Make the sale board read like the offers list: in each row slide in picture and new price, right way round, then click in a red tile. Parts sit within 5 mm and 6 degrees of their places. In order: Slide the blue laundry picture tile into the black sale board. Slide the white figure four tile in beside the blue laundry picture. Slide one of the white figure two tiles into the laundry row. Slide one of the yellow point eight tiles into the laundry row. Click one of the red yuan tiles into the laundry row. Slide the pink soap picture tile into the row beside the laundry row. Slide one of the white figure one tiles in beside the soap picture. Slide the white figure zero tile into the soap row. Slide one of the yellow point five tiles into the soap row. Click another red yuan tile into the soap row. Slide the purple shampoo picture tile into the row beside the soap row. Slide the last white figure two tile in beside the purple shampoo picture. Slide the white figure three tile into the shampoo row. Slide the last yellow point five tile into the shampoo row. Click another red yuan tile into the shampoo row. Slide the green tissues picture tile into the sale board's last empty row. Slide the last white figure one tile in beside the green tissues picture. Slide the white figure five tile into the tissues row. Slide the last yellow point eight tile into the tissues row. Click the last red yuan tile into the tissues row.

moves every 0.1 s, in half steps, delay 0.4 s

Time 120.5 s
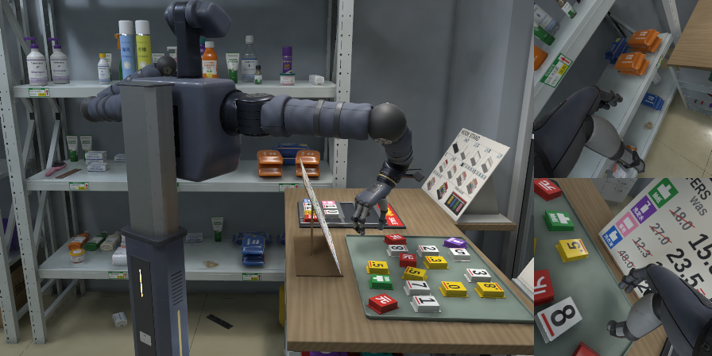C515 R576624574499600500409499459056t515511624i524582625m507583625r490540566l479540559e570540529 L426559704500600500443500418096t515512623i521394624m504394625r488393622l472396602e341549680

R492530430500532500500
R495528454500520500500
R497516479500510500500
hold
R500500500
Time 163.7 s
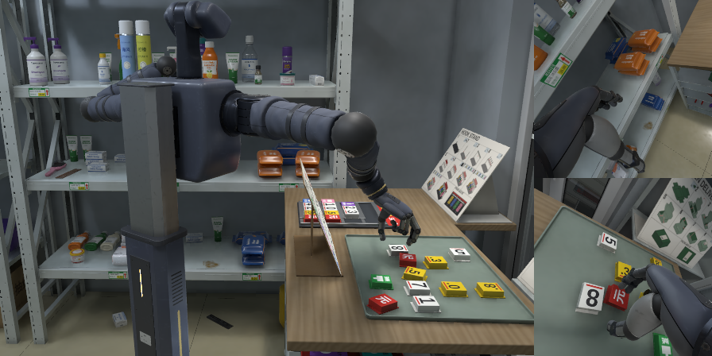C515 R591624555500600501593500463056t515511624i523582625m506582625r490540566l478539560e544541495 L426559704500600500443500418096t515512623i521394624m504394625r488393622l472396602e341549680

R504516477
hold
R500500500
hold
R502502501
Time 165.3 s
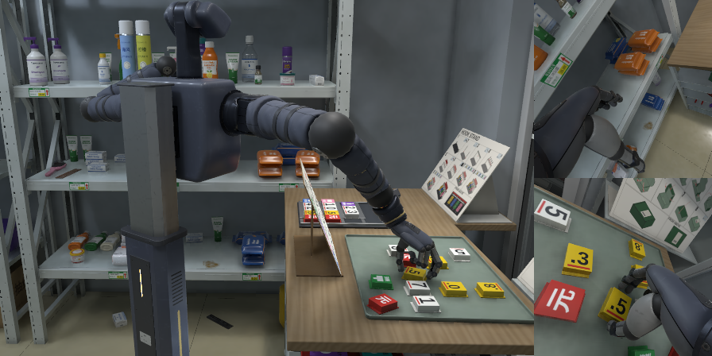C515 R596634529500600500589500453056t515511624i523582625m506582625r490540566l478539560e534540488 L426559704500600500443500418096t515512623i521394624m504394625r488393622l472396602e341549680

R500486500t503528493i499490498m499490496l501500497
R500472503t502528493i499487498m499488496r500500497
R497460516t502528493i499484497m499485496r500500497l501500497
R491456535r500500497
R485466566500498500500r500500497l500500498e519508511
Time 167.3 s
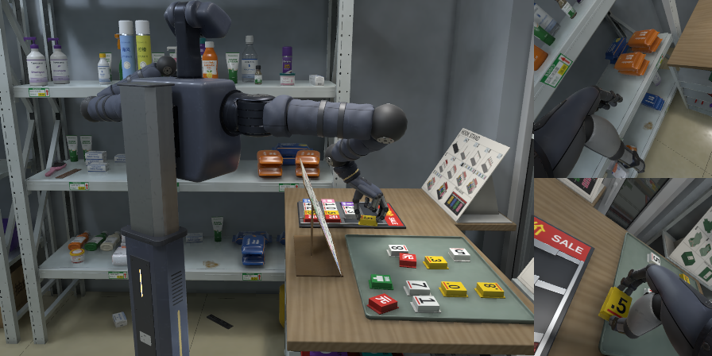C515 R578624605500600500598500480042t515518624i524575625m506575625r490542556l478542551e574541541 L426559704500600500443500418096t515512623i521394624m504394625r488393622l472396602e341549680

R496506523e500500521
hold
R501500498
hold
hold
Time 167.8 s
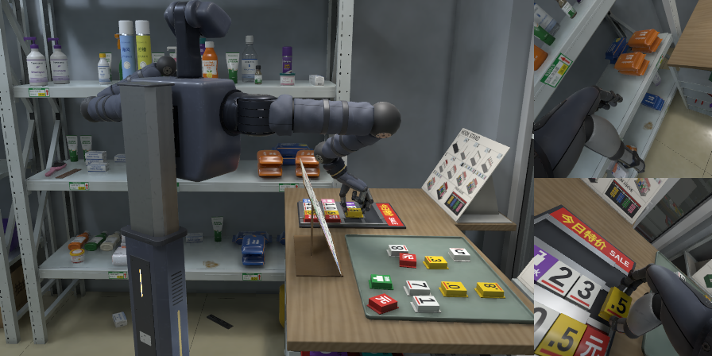C515 R572627629500600499600500497042t515518624i524575625m506575625r490542556l478542551e576542564 L426559704500600500443500418096t515512623i521394624m504394625r488393622l472396602e341549680

hold
R501514498499498507500
R504528498498498512500
R506528500498500509500
R504518501
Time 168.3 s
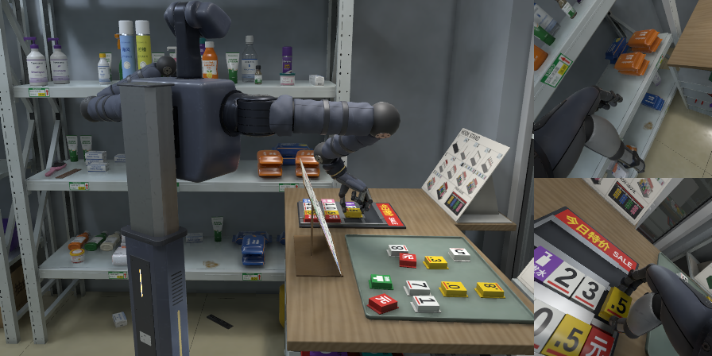C515 R572627630500600500600500497042t515518624i524575625m506575625r490542556l478542551e576543565 L426559704500600500443500418096t515512623i521394624m504394625r488393622l472396602e341548680

R500510500500500494500
R496508502500500487500
R496504505
R498502509
hold
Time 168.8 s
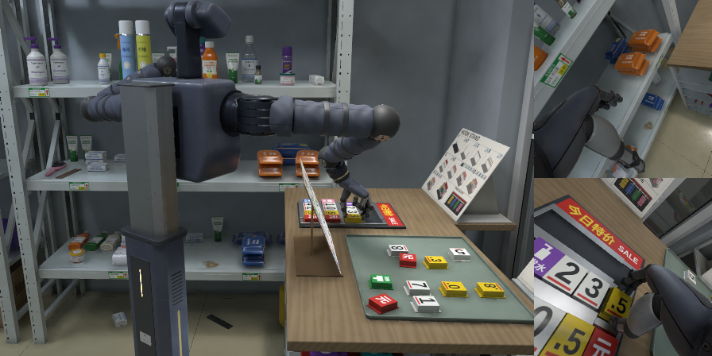C515 R573632630494600498600506498042t515518624i524575625m506575625r490542556l478542551e576545565 L426559704500600500443500418096t515512623i521394624m504394625r488393622l472396602e341548680

R500500503
hold
hold
R502500523
R502500544
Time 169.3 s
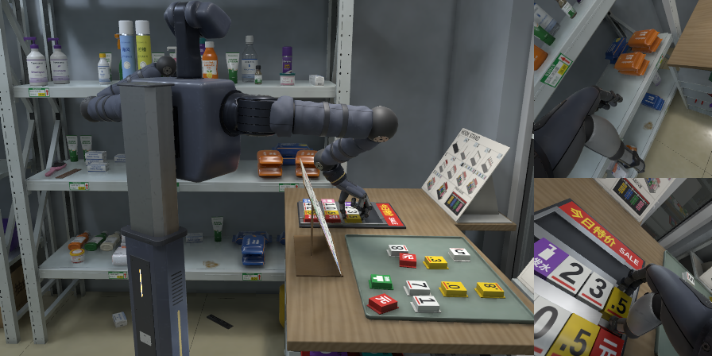C515 R572633631500600499600500498042t515518624i524575625m506575625r490542556l478542551e576546568 L426559704500600500443500418096t515512623i521394624m504394625r488393622l472396602e341548680

R500500550e494498547
R501500543
R500500524
hold
hold
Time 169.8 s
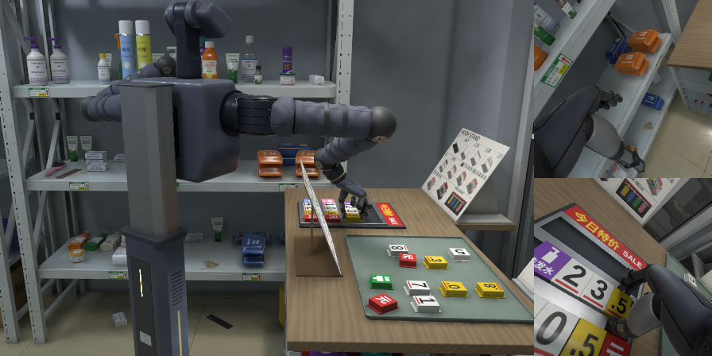C515 R573633636500600499600500497042t515518624i524575625m506575625r490542556l478542551e576547572 L426559703500600500443500418096t515512623i521394624m504394625r488393622l472396602e341548680

R500500500
Rt503522495i498488498m500489497r500501500
R502496501498500499500t501508499i499496499m500496499
R503490500t500499500i500501500m500501500r500499500
R508474497500496500500t500498500i501502500m500502500r500499500
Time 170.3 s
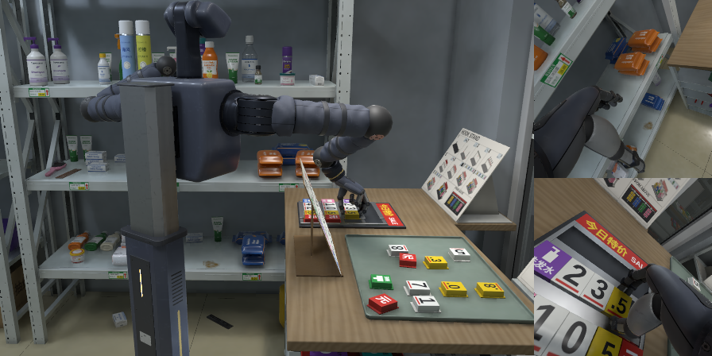C515 R572633641500600499600500498042t515518624i524575625m506575625r490542556l478542551e575546577 L426559704500600500443500418096t515512623i521394624m504394625r488393622l472396602e341549680

R520458488500490500500t500498500i501503500m500504500
R546460474500474500500t500494500i500506500m500506500r500500501l500499501
R576474457502460501500r500498503e509472397
R599486442502448501500r500499506l501498505e500476374
R610494433502442501500t500499500r500499504l501499503e488486366
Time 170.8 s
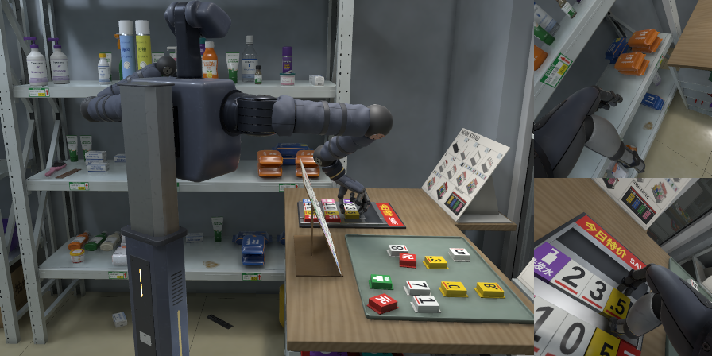C515 R573631641500600498600500499045t515516624i524576625m506576625r490542556l478542551e575545576 L426559704500600500443500418096t515512623i521394624m504394625r488393622l472396602e341549680

R606498425502440501500r500500503l501499506
R595500423502442501500r500500502l500499504
R578500424500450500500r500500502l500499504
R562498427501454498500r500500502
R547498427503458500500r500500502
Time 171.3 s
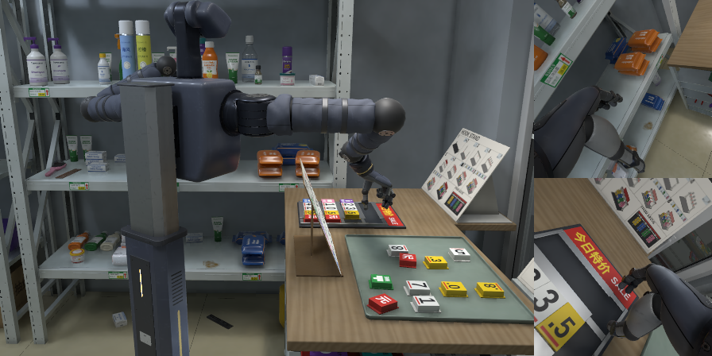C515 R594624630500600498593501536056t515511624i524582625m506582625r490540561l478540555e576539549 L426559704500600500443500418096t515512623i521394624m504394625r488393622l472396602e341549680

R532500425501462498500r500500502
R519500422500464500500r500500502
R507498411500464500500
R494498403501464498500
R476500396500466500500
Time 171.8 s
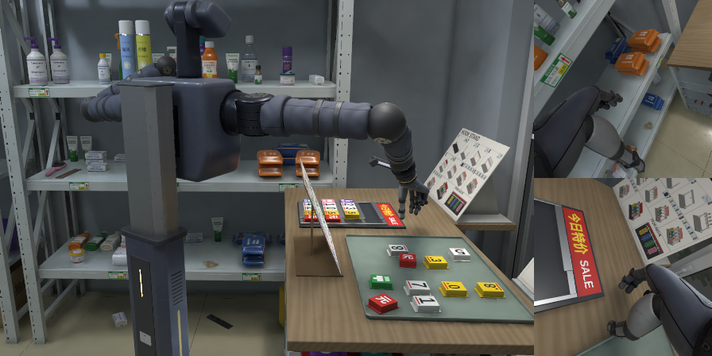C515 R614624610499600499567501574056t515511624i524582625m506582625r490540564l478539559e569540526 L426559704500600500443500418096t515512623i521394624m504394625r488393622l472396602e341549680

R462500391500470500500
R447500386500474500500e424522422
R440504388500478500500e416526426
R439516398500484500500e420524440
R445526414500490500500e433518456
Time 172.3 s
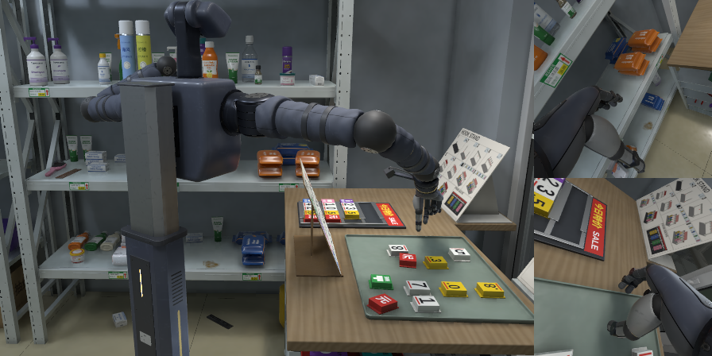C515 R615624585500600499541500591056t515511624i524582625m506582625r490540566l478539559e559542509 L426559704500600500443500418096t515512623i521394624m504394625r488393622l472396602e341549680

R460530439502494501500e452516473
R474526462e469514484
R489514482
hold
hold
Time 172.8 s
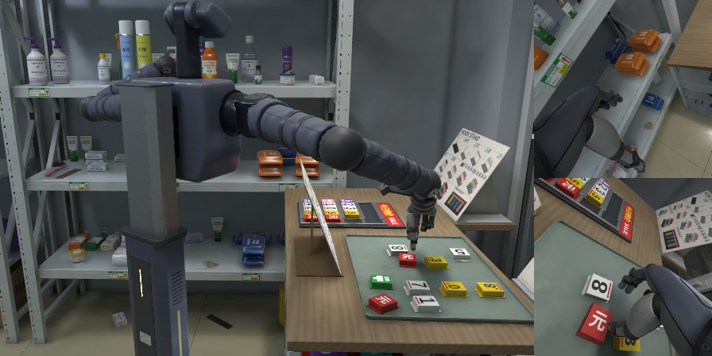C515 R600627557501600500525499597056t515511624i524582625m506582625r490540566l478539559e538548491 L426559703500600500443500418096t515512623i521394624m504394625r488393622l472396602e341548680

R501516498
R503530497
R501524498
hold
hold
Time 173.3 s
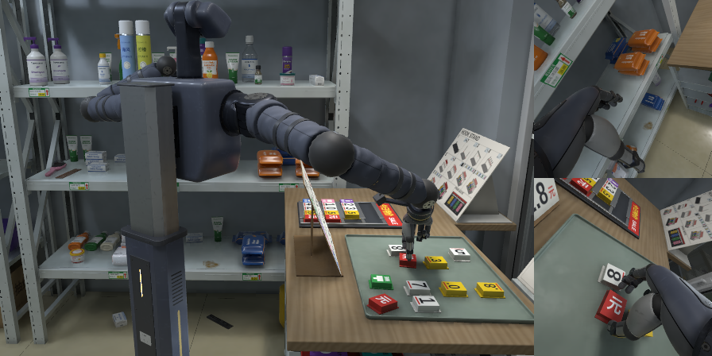C515 R597630552500600501524499597056t515511624i524582625m506582625r490540566l478539559e534550489 L426559704500600500443500418096t515512623i521394624m504394625r488393622l472396602e341549680

hold
hold
Rt500504500i500496500m500496500
R498500499t500512500i500488500m500488500
Rt500508500i500492500m500492500
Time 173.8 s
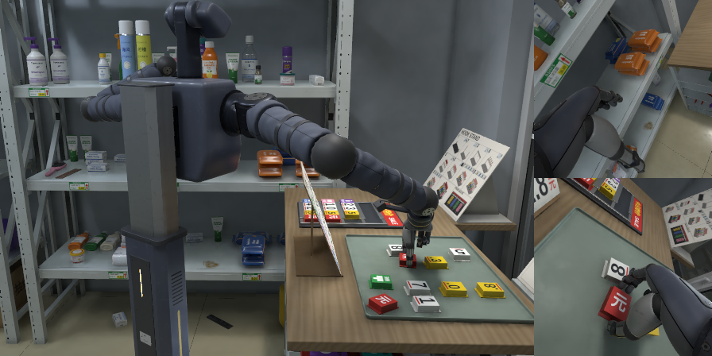C515 R597635552500600501524499597056t515511624i524582625m506582625r490540566l478539559e535551490 L426559704500600500443500418096t515512623i521394624m504394625r488393622l472396602e341549680

R497498500t501514498i500494499m500494498r500500499l501500499
R499486502t503534490i498486497m500487495r500500497l501500498
R500472503t506551478i498476493m499477491l501500497
R499460507t506552476i497473492m499474490r500500497
R494456516t506553474i497469490m499471488r500500497l501500497
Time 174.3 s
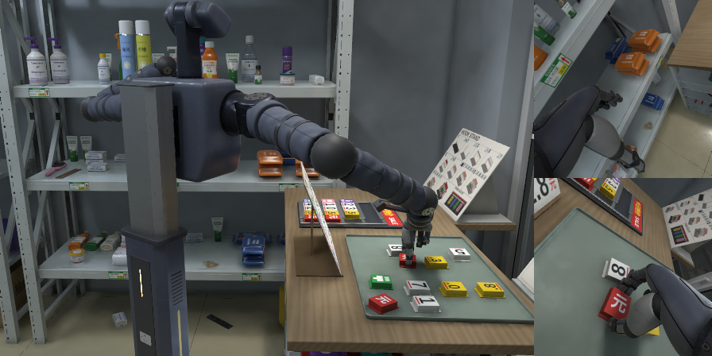C515 R597635551500600501524499597044t515516625i524575626m506575626r490540566l478539559e535551490 L426559704500600500443500418096t515512623i521394624m504394625r488393622l472396602e341549680

R488466532r500500497
R485480548t506552475i498470491m500472489r500500497l500500498
R485490558499502502500t505548478i498472492m500474490r500500497l500500498
R482494564500504500500t504543483i498476494m499478493l500500498
R481496565500506500500t504538486i498480495m498481494r500501498l500501498
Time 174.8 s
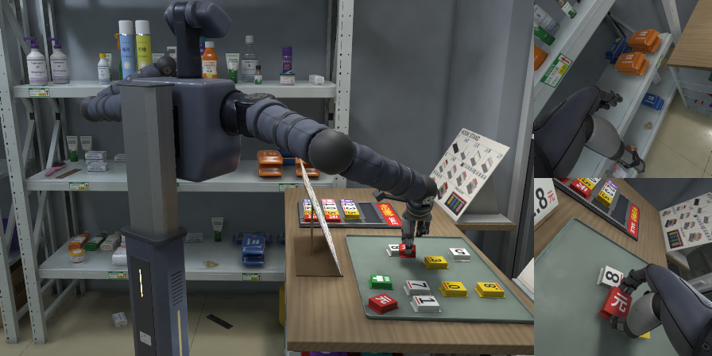C515 R596627553500600501524499597041t515520624i523576625m506576625r490540562l479539556e533548489 L426559704500600500443500418096t515512623i521394624m504394625r488393622l472396602e341549680

R478498566500508500500t503533489i498482496m499483495
R480500564500512500500t503529492i498484497m500484496r499501498l500501499e530490520
R480500564500514500500t503528492r499501499l500501499
R480500564500518500500t503532491i498483496m499483495
R478500566500522500500t504536489i498481496m499482494r500502499l500501499
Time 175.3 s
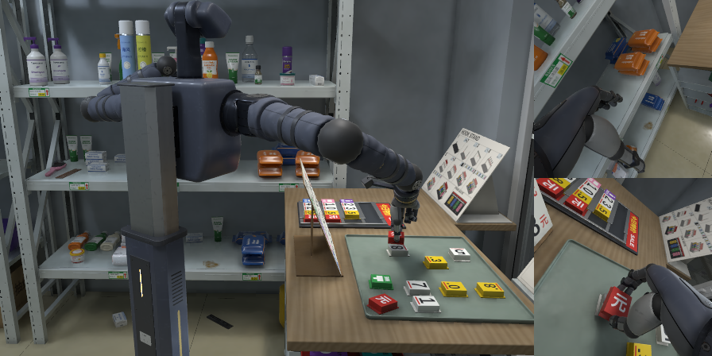C515 R592624568500600500526500596041t515519624i524576625m506576625r491540558l479539553e539543492 L426559704500600500443500418096t515512623i521394624m504394625r488393622l472396602e341549680

R480500567500526500500t504541485i498478495m499479493
R481498565502528501500t505545482i498476494m500477492
R482498564500532500500i498476493
R482500564500538500500m500478492
R481500565501542498500t505544483i498478494m499479492
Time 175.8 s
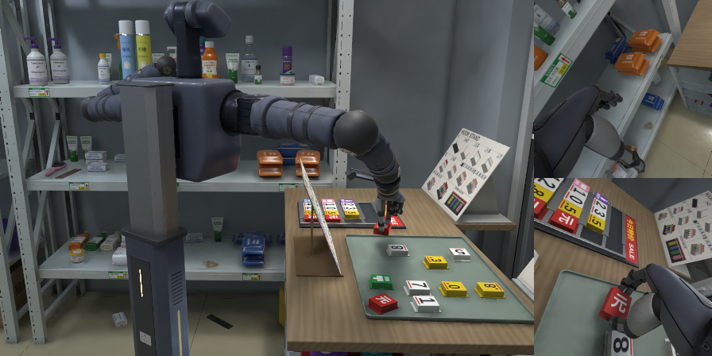C515 R586624586500600499540501592042t515518624i523575625m506575625r490541557l478541551e548540498 L426559704500600500443500418096t515512623i521394624m504394625r488393622l472396602e341549680

R481498565501546498500t504542485m499480493
R481498565500552500500t504540486i498480495m499481493
R481498565500556500500t504537487i498481495m499482494e559502613 Le500500500
R480500567501560498500t503536489i499482496m499483495
R480502564500564500500t503535489i499483496
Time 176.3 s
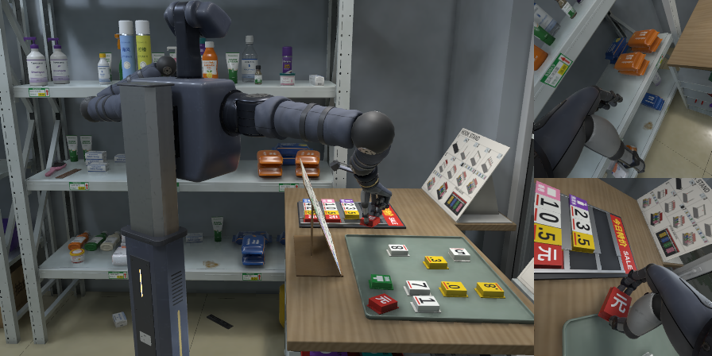C515 R580624603500600500566500575041t515518624i523575625m507575625r490543556l478541551e560542511 L426559704500600500443500418096t515512623i521394624m504394625r488393622l472396602e341549680

R483506559500562500500t503534489m500484495
R486512551500556500500t503534490
R489514535500544500500
R492512522500530500500t504537488i498481495m499482494
R497508510
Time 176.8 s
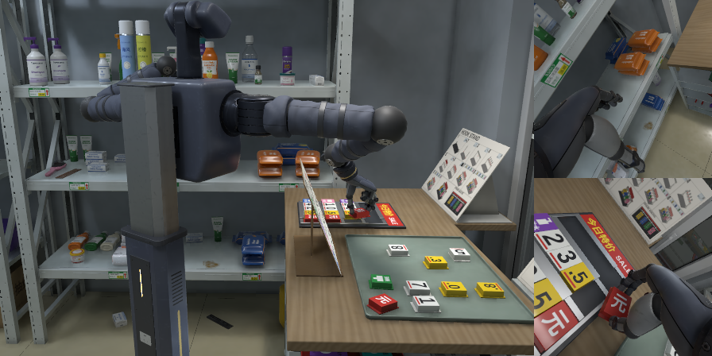C515 R575624621500600500595500532041t515518624i524575625m506575625r490543556l478541551e575543542 L426559704500600500443500418096t515512623i521394624m504394625r488393622l472396602e341548680

R500502503500504500500
Rt504538487
hold
hold
R501502498497500503500e500490506
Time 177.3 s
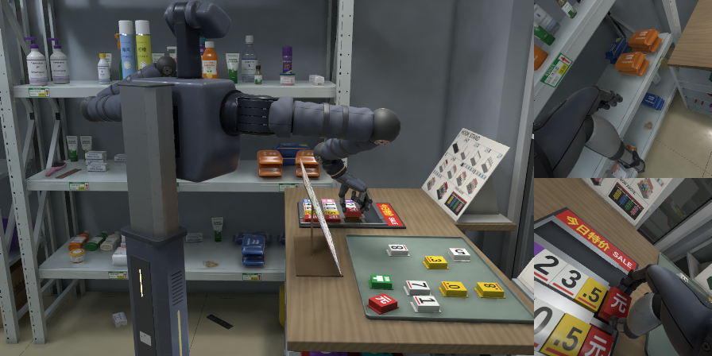C515 R572627630500600500600500498041t515518624i524575625m506575625r490543556l478541551e576547562 L426559704500600500443500418096t515512623i521394624m504394625r488393622l472396602e341549680

R503506497496502505500e500492506
R503516500498502506500
R502526501499500507500
R504524501500500506500
R504516498499500502500
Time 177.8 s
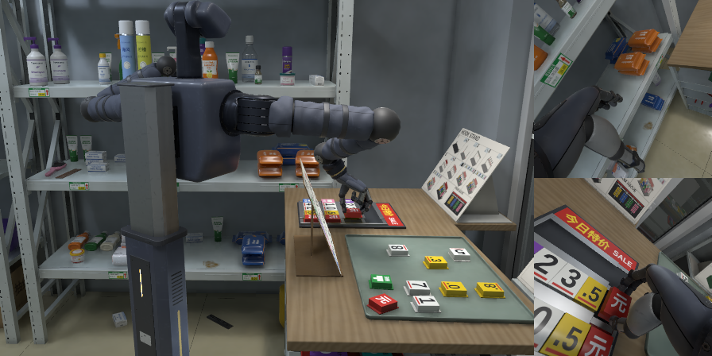C515 R572627629499600499600501497041t515518624i524575625m506575625r490543556l478541551e576546563 L426559704500600500443500418096t515512623i521394624m504394625r488393622l472396602e341549680

R498510499500500494500
R496506502499500489500
R497504500499500492500
hold
hold
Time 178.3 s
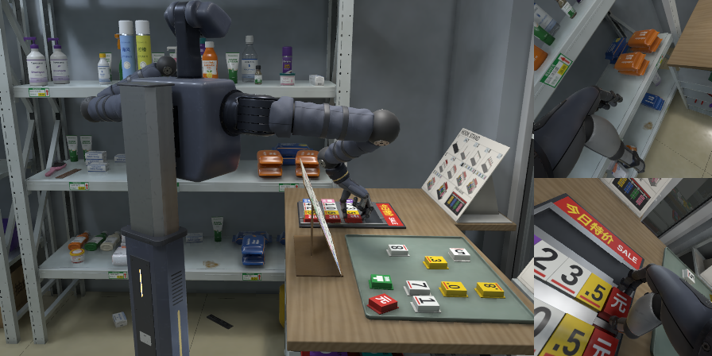C515 R573633629495600498600505496041t515518624i524575625m506575625r490543556l478541551e576548564 L426559704500600500443500418096t515512623i521394624m504394625r488393622l472396602e341549680

R500510500500500500500t505539486i498480495m499481493
R500520500
R500528500
R500536500t505542485i498480495m500481494
R500538500t505545483i498478494m500479493
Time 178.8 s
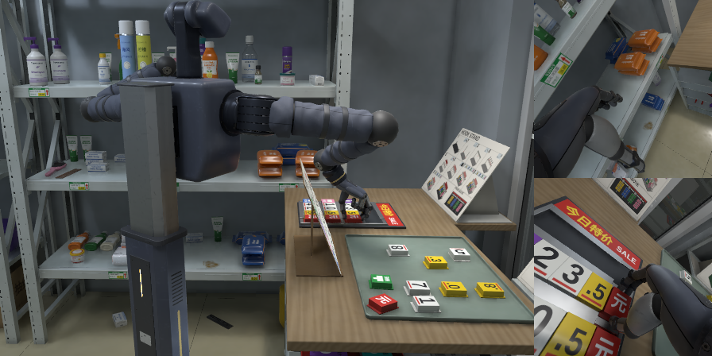C515 R572633629500600498600500496041t515518624i524575625m506575625r490543556l478541551e576549565 L426559704500600500443500418096t515512623i521394624m504394625r488393622l472396602e341549680

Rt506549480i498476493m500477492
R501532498t507550478i497475493m499476491
R500524497
R498514499
R500506497
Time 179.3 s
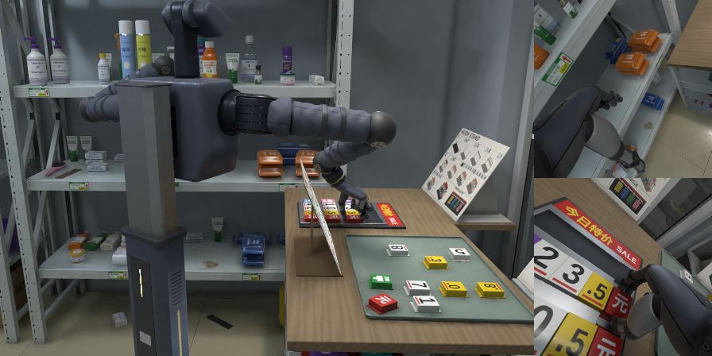C515 R572634630502600499600498496041t514518624i524574625m506574624r490543556l478541551e576550566 L425559703501600500443501418096t515512623i521394624m504394625r488393622l472396602e341549680

R500504497t507548480i499476493m500477492
Rt506546482i499477494m500478492
Rt505543484i499479495m500480493
Rt504541486i498481495m500481494
R500504500t504537488i498482496m500483495
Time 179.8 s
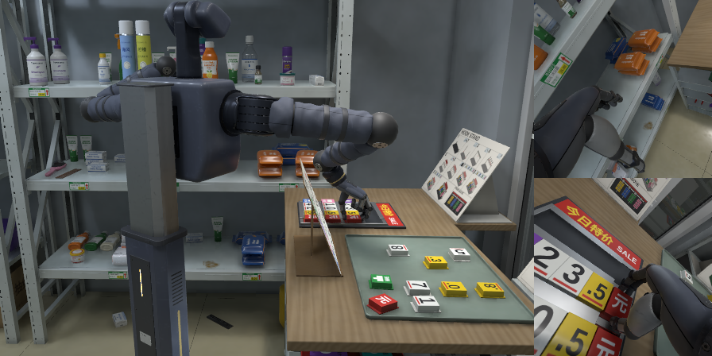C515 R572634630501600498600499496041t514518624i523574625m505574625r490543556l478541551e576550565 L426559704500600500443500418096t515512623i521394624m504394625r488393622l472396602e341549680

R500500500t504536489i498483496
R500498500t504535489m499484495
R500496500
Rt504538488i498482496m499482494
Rt504540486i498481495m500481493
Rt504541486i498480495
Rt503532491i499485497m500485495
R500494500t501511498i499495499m499495499
R500488500t500499500i500501500m499501500
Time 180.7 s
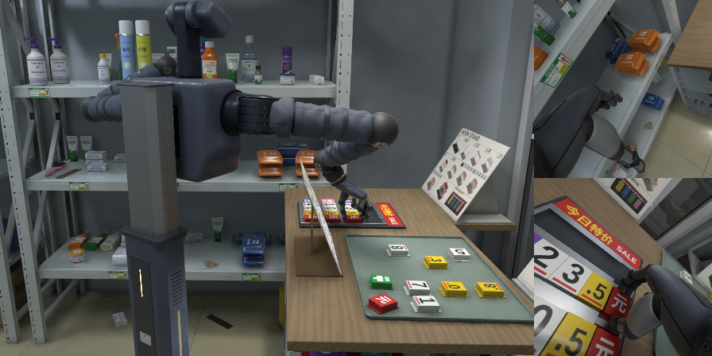C515 R572633629501600498600499496041t515518624i524574625m506575625r490543556l478541551e576549565 L426559704500600500443500418096t515512623i521394624m504394625r488393622l472396602e341549680

R501470493500504500500t500498500i500502500m499502500e503480490
R504454480500510500500t500497500i500503500m500503500
R510462448500520500500t500493500i500506500m500506500r500499501l500499501
R519476419500534500500i500506500m500506500r500497503l501497503
R526488393500546500500t500497500m501504500r500498506l501498505
R529496377500552500500
R525498369501556498500t500501500r500500503l500500503e481488405
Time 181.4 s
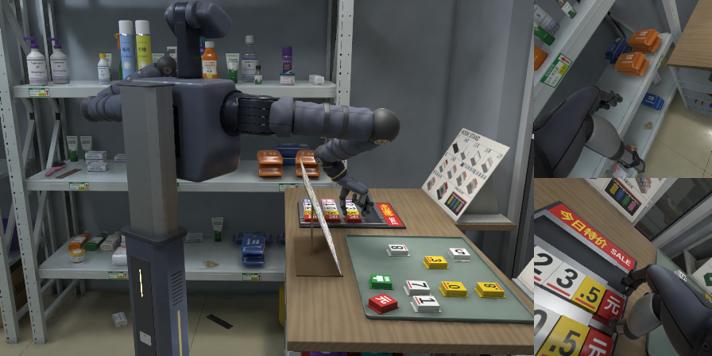C515 R573628628501600498600499493046t515515624i524576625m505577625r490543556l478541551e576546563 L426559704500600500443500418096t515512623i521394624m504394625r488393622l472396602e341548680

R519500369500556500500r500500502
R512500371500556500500r500500502l500500502
R505500370500556500500r500500502
R500500371500556500500r500500502l501500502
R494500371498556499500r500500502
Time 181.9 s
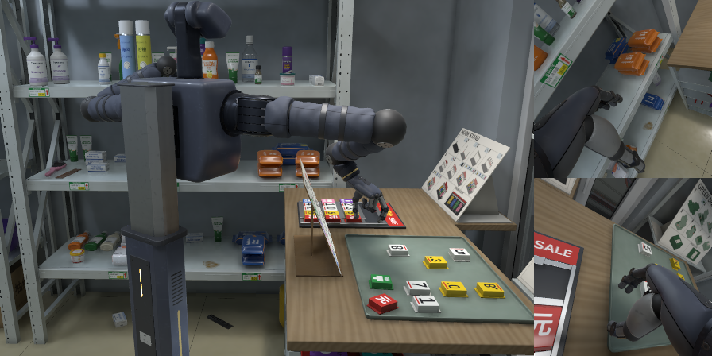C515 R580624599500600499588499453057t515510624i524582625m507582625r490540562l479539556e574544540 L426559704500600500443500418096t515512623i521394624m504394625r488393622l472396602e341549680

R486500372498556499500r500500502l500500502
R478500371500554500500e434486417
R473500372500554500500e428490418
R470502375500554500500e420490424
R470514387500550500500
